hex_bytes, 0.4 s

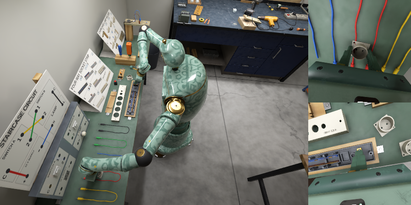R -103 1032 895, -37 93 3, 8 0 100, 0. L -287 1065 177, 0 100 0, -17 0 -99, 41. Base. Camera 1085, 5 83 56, 100 -6 0

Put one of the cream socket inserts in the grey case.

7D3803872800800800FFF800800800800800800B81800800800
